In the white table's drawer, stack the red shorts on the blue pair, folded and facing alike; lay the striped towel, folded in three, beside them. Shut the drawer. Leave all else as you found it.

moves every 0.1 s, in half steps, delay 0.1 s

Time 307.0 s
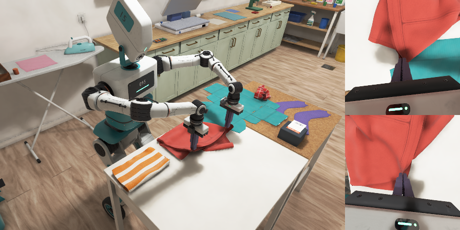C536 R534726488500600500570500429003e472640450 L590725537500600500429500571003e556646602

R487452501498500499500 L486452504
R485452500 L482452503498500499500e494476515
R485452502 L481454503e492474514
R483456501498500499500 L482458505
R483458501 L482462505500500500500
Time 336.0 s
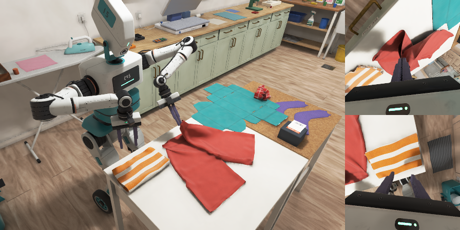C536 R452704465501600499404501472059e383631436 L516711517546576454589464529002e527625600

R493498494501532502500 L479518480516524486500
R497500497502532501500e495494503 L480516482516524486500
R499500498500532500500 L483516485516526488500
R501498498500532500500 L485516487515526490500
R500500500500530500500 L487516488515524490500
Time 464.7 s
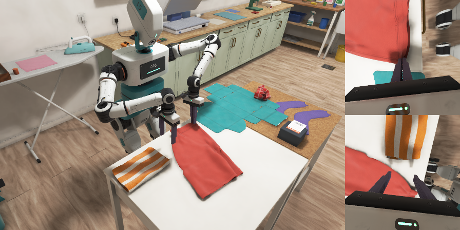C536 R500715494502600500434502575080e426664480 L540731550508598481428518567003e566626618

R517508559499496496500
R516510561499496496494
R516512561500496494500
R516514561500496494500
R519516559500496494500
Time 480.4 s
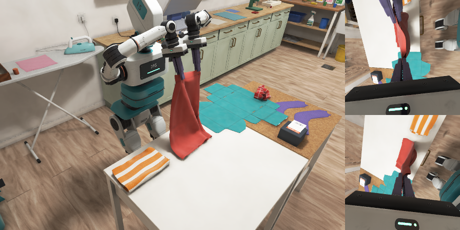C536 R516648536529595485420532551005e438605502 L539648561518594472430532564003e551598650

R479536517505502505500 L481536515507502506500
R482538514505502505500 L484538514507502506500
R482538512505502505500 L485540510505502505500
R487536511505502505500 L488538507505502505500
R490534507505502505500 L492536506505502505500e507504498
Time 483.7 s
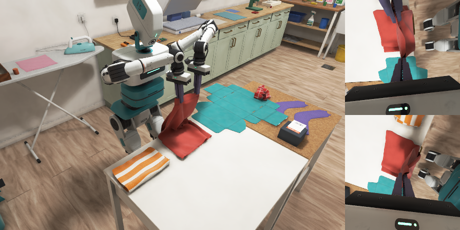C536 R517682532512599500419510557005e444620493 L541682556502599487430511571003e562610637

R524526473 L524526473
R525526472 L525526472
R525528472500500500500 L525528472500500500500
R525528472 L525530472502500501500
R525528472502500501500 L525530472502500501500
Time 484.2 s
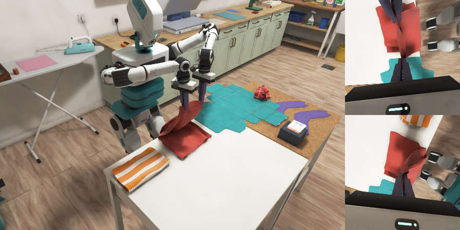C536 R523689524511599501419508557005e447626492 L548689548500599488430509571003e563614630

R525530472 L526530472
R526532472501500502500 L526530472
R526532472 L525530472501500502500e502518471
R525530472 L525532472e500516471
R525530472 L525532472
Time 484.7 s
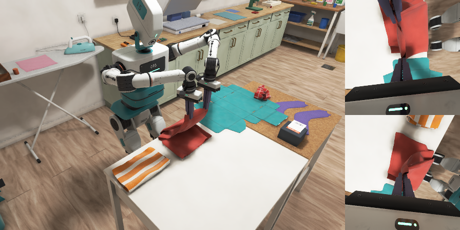C536 R530698516509600503418506557005e452631492 L555698540499599490430507571003e564620621

R526532472 L526532472499500498500
R526532472499500498500 L526532472
R525532472 L526532474
R524532473 L524532473498500499500
R524532473498500499500 L524532473497500497500
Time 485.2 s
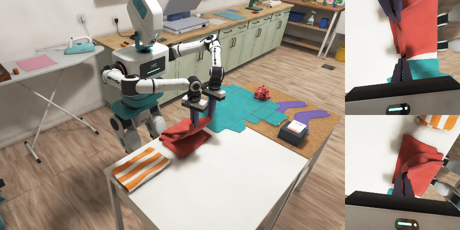C536 R537706508510599502418507557005e456637493 L562707533499599489430507571003e564626614

R523532475 L523532475
R523532477499500498500 L523532475
R523530475 L523532477e494522476
R521530477499500498500 L521530477499500498500e494520478
R520530479496500499500 L519530478e493520479
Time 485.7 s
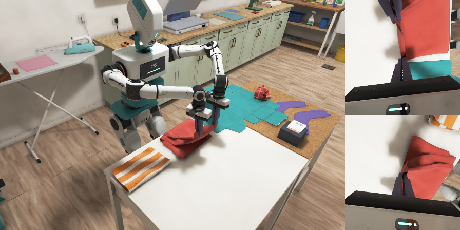C536 R543715501511599502418508557005e461643495 L568716526500599488430509571003e563633607

R519530478 L518530480499500498500
R518530480497500497500 L518530480497500497500
R516530480497500495500 L517530482497500497500
R516528482497502495500 L517528482497500497500
R515526483497500497500 L515528483497500497500
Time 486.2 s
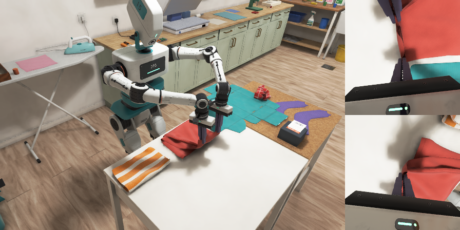C536 R548724496513599499419511557005e465648497 L573724520503599486431512571003e562639602

R514526485495500496500 L514526485497500497500
R512524487 L514524487497500497500
R508514492 L507514491
R503506497 L501506496
L500500500
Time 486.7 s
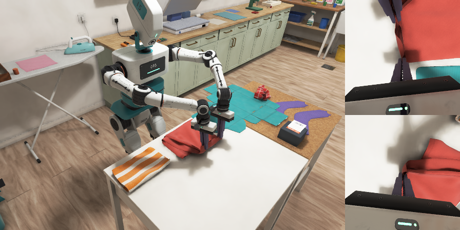C536 R552730492515599497419514557005e467652498 L576730516505598483431515571003e561645599

hold
R500502500
R501508498498500499500 L500508500500498500500
R501516496498498499525 L500516500500498500527
R503514497 L501514498
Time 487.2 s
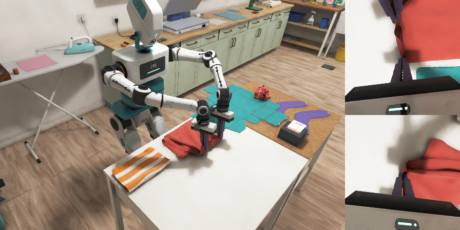C536 R552731492516599496419515557005e467653498 L576731516505598483430516570003e561645599

R503506497 L502506499
hold
hold
hold
R502500499 L502498499498500499500
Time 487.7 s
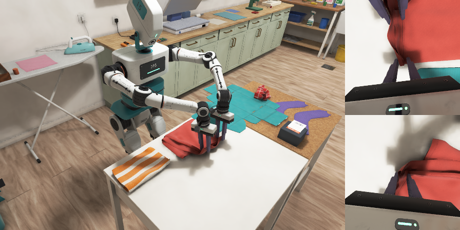C536 R552733491516599496419515556030e467654499 L577732516505598483430515570030e561646599

R508500492497500497500 L508500492497500497500
R517500484494500492500 L517500484493500494500
R520498479491500489500 L520500479490500491500e497494495
R523498477489502489500 L523498475489500489500
R525496476489500489500 L523494475489500489500
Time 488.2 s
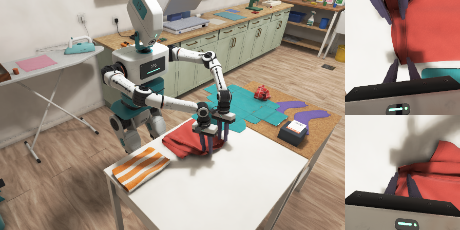C536 R556732488521597491420523555030e467654499 L580732512510597478431523569030e561646598

R525494478491500489500 L523494477490500491500
R520488481492500492500 L520488481492500492500
R515478483491500493500 L515480483492500492500
R509464490493500494500 L511466491493500494500
R503454497497500495500 L505454497497500497500
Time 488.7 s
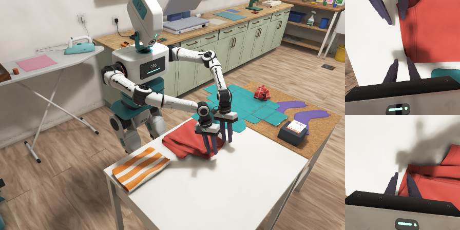C536 R561729483529594483422534553030e468653499 L585729507518594470434534567030e561645598

R497448503 L497444503
R492444508 L492444508e498458514
R486442513 L486444513
R483444518 L483444518500500500500
R482454520 L481452517
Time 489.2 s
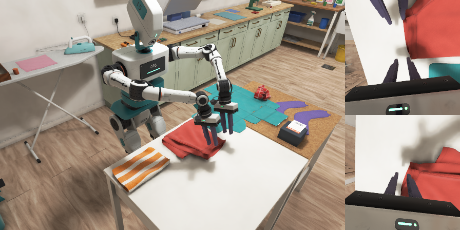C536 R559714484531593482423536553030e464645497 L584714509519593469434536566030e561635602

R483464516e487470496 L485464517
R490482507 L491482510
R498494501
hold
hold
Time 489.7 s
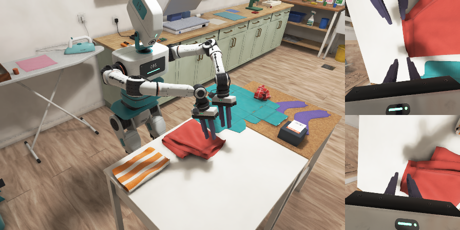C536 R556707487531593482423535553030e461639496 L581707512519593469434536566030e562630606

hold
hold
R486504513501500502507 L487502511501500502505
R471506523505500505515 L473506524505500505511
R463506529507502506500 L466506532507498506500
R462510531507502506524 L466510534508498508518e503486513
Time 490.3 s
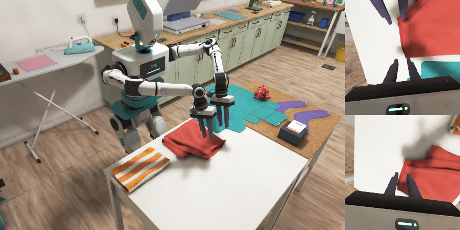C536 R552708490528595484422532554030e459638495 L577708515517594471433533567030e562629608

R460514532506500508500 L464514533508500508500
R457518534508500508510 L461516535508500508509
R457520534510502509500 L459520536508500508500
R457522534510502509510 L457522534510500509506
R457524534509500511500 L457524534511500511500
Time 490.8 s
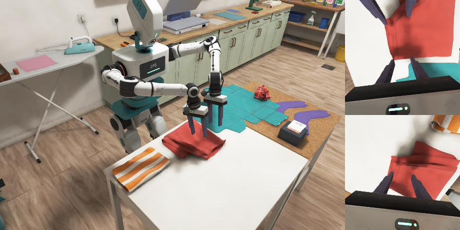C536 R541712500522597490421523557073e454638492 L567713525510597478431523568062e564627612

R457526536509498511507 L457526536511500511504e501502502
R456530538511496511500 L455530535511500513500e501504498
R455532535513494514508 L453532533513502514503
R462536531513494514500 L459536528513502514500
R470538525511496511500 L466538524511502511500
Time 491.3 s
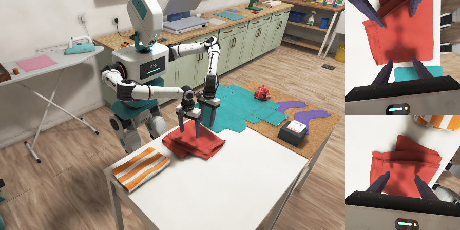C536 R530720509511599501417509556089e451641489 L555720534499599489429507570069e564628612

R479540517508498508500 L479540517508500508500
R487540509 L489540509
R495540505 L495542505502500501500
R497538503 L497538503e499512489
R499524502 L499524502
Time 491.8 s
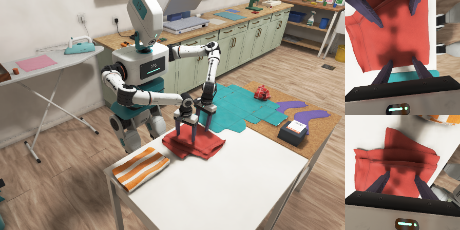C536 R526731513506600506416502555089e451646488 L550732538494600494429500571069e566635610

hold
hold
hold
R498502499502500501500 L500504500
R497502497 L500506500
R493502490 L500506500
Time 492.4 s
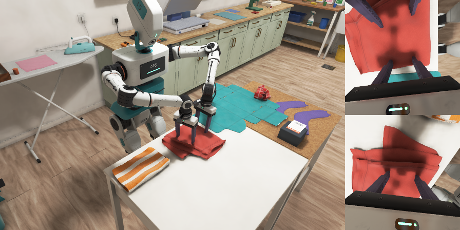C536 R526733513506600506416502555089e451648488 L550734538494600494429500571069e565636609

R488502484
R483502479
R482500476
R480500476
R476502475
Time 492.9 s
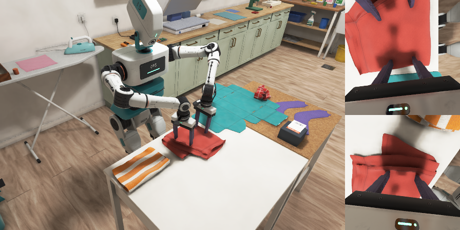C536 R522734509506600507416502555089e447648486 L550734538494600494429500571069e566636609

R476502473
R476502473
R478502473
R478502473
R478502475
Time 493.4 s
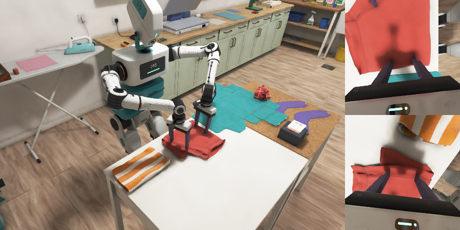C536 R516734502506600507416502555089e440648483 L550734538494600494429500571069e566636609

R479498478
R483490479e480486497
R486482482e486482498
R491468487e486484498
R495456495
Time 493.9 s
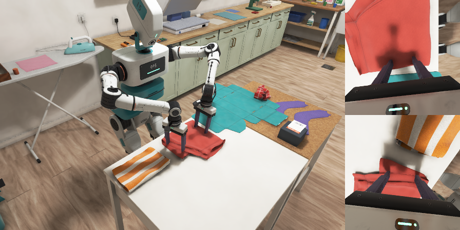C536 R511732496506600506416502555089e434646482 L550734538494600494429500571069e565636609

R497452497
R500456500
R500474500
R500492500
hold
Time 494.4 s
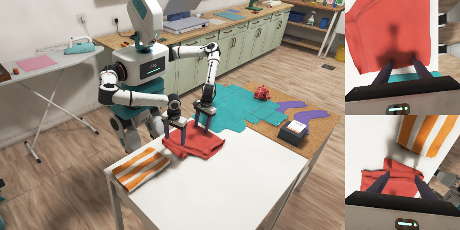C536 R510721495506600506416502555089e432642482 L550734538494600494429500571069e566636609

hold
L502480501498502499500
L502458501498502499497
L503444503
L507442506498500499496e498468520
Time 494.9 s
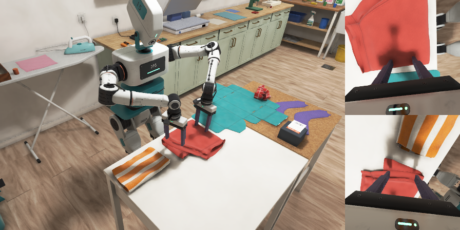C536 R510721495506600506416502555089e432642482 L551730538494600493430501571069e566634611

L511438505497500497500e497464524
L515436506495500495497e497464526
L516438509495498495500
L518442509497498495500
L520448510497500497500
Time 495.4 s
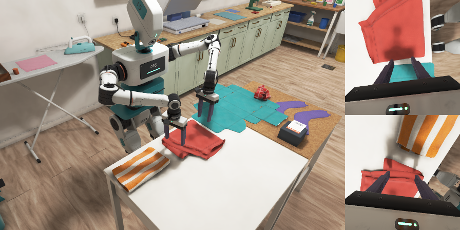C536 R510721495506600506416502555089e432642482 L554713539498599489430506571062e565625618

L518456509497500497500
L512474508
L504492501500500500497
L501500498500500500497
L500500500500500500497
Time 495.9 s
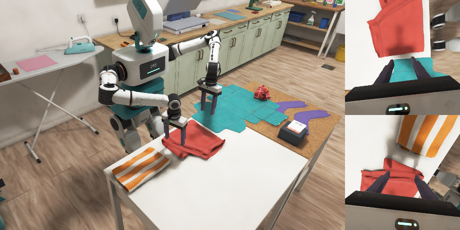C536 R510721495506600506416502555089e432642482 L557704541500599487430509570062e566622623

hold
hold
hold
B498500500
B491500500
B481500500
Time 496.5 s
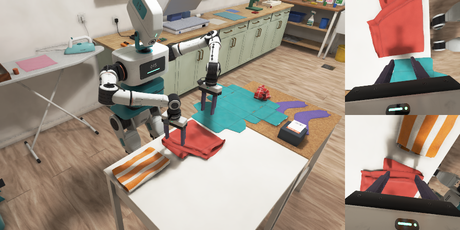C536 R509721495506600507416502555089e432642482 L557704542500599487430509570059e565622623

B470500500
B461500500
B453500499
B447500499
B441500499
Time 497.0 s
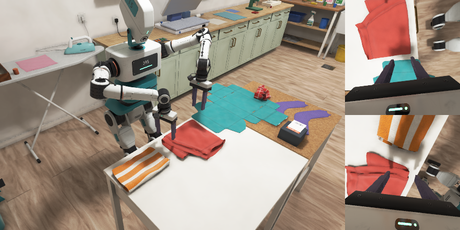C536 R495721509506600507416501555089e419642494 L543704555499599487430509571059e553622635

B436500500
B433500500
B433500500
B433500499
B435500499
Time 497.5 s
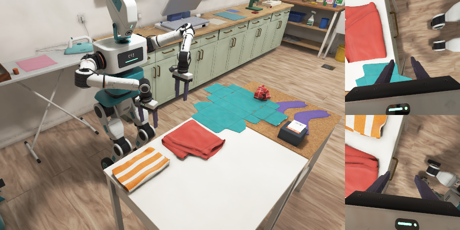C536 R469721533506600506417502555089e394642518 L517704580500599487430509571059e528622659

B438500499
B442500500
B448500500
B456500500
B464500499
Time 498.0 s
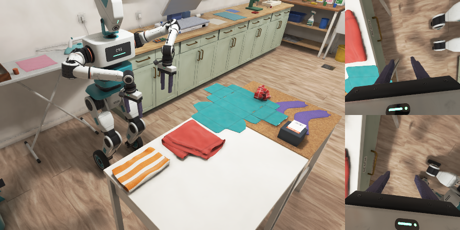C536 R445721555506600506417502555089e369642541 L493704602500599487430509571059e504622681

B473500499
B483500500
hold
hold
hold
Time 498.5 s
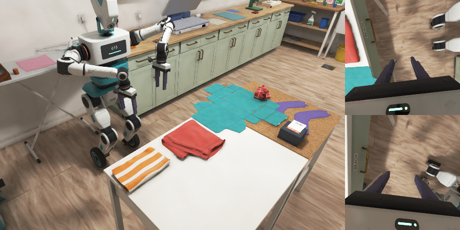C536 R438721562506600506417502555089e360642550 L486704608500599487430509571059e495622690

hold
hold
hold
hold
R511514491498500491496
R524526482497500482490
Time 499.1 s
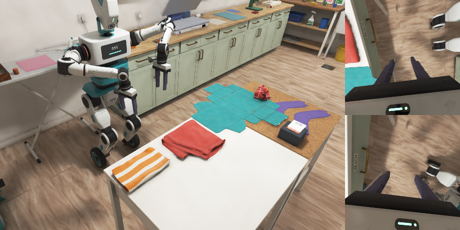C536 R438721562506600506417502555089e360642550 L486704608500599487430509571059e495622690

R527534476496500478500
R530534475494500476484
R534536474495500474500
R535536472495498472493
R535538470495498472500
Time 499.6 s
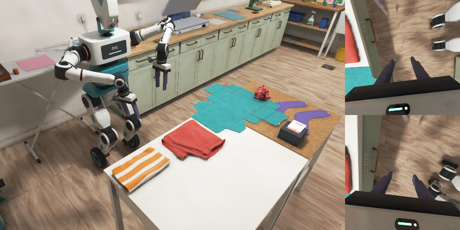C536 R446730556526597502419521555073e355648548 L486704608500599487430509571059e495622690

R535538470494500469493
R538536469493500467500
R540536470495500467493
R540536468495500467500
R540536468493500467492e491536502
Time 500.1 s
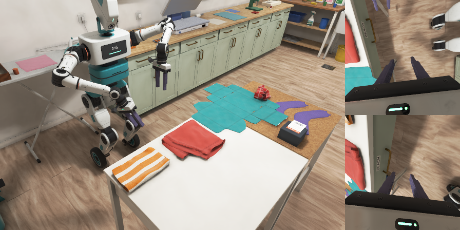C536 R456740548552585498428546552052e350658547 L486704608500599487430509571059e495622690

R540536468493500467500
R540534470493500467493
R540532470493500467500
R538530469495500467496
R537530473496500476500
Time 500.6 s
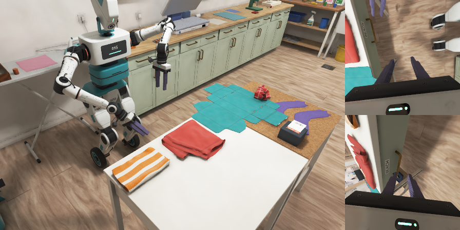C536 R467750539575566493445568548037e350671549 L486704608500599487430509571059e495622690

R539532478496500484500
R546530486496500491500
R548530493499500496497
R549528497
R547526496
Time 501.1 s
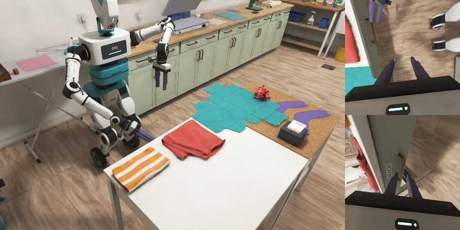C536 R478758535584554492454577545030e361678552 L486704608500599487430509571059e495622690

R540526497499502502500
R535522495
R520514495
R507504496
R501500498
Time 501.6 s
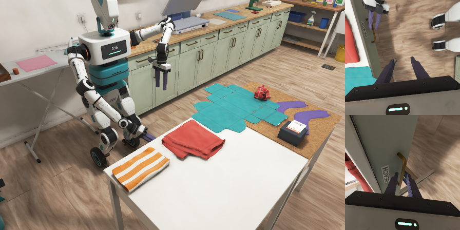C536 R488764534583555492454576546030e378678558 L486704608500599487430509571059e495622690

hold
R500502500
R509508498
R519512499
R521512500
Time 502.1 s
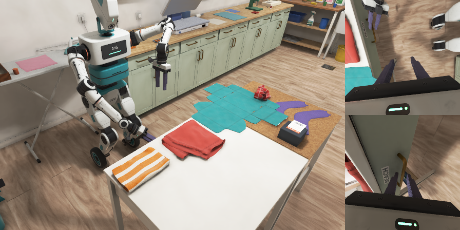C536 R488765534583555491455576546030e379679559 L486704608500599487430509571059e495622690

R515510498
R508506500
hold
hold
R501500498501500498470
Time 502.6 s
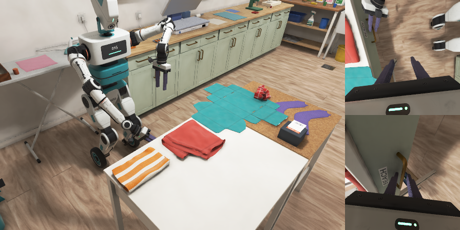C536 R492767534583555491454576546030e384680562 L486704608500599487430509571059e495622690

hold
R500500500500500500500
hold
hold
hold
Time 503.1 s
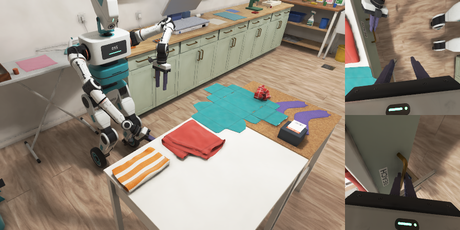C536 R492767533583554492455577546012e385680563 L486704608500599487430509571059e495622690

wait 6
R492500508
R480500521
R468502533
R462502539
R460502545
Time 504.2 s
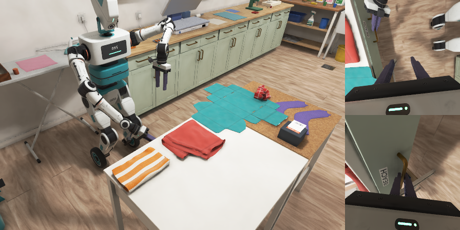C536 R489767537583555491455577545012e376682559 L486704608499599487430509571059e495622690

R458502546
R452500551
R452500553
R452500551
R452500551
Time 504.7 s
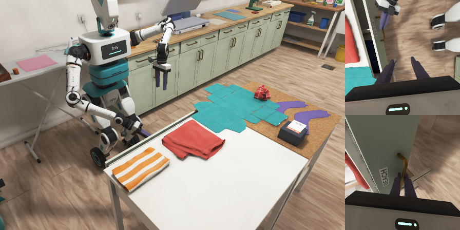C536 R477767548583555490455577545012e352703564 L486704608499599487430509571059e495622690

R452500553
R450500552
R450500552
R451500551
R452500551
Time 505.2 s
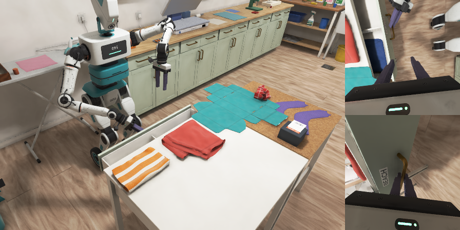C536 R464767561583555490455577545012e335712572 L486704608499599487430509571059e495622690

R453500549
R453500549
R454500547
R456500546
R457500544
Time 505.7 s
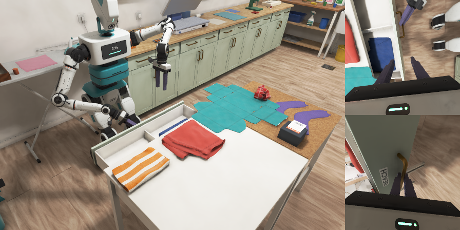C536 R451767574583555490455577545012e321716582 L486704608499599487430509571059e495622690

R459500543
R462500541
R465500538
R466500534
R474500526
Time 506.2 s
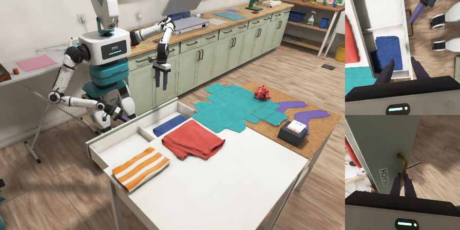C536 R441767585583555490455577545012e310718594 L486704608499599487430509571059e495622690

hold
hold
hold
R499500502e497502510
R495500505e494502513
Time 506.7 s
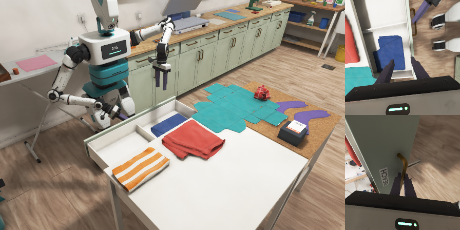C536 R437767588583555490455577545012e307718599 L486704608500599487430509571059e495622690

R492500508
R490500512
R490500512
R490500512
R491500510
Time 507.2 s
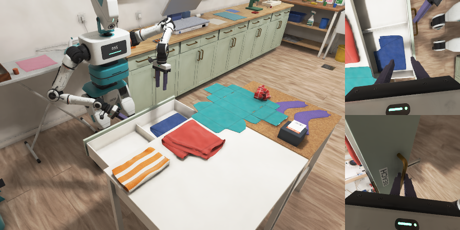C536 R436767590583555491455577545012e305719603 L486704608500599487430509571059e495622690

R489500509
R489500511e490498514
R491500510e489498516
R491500510
R491500510
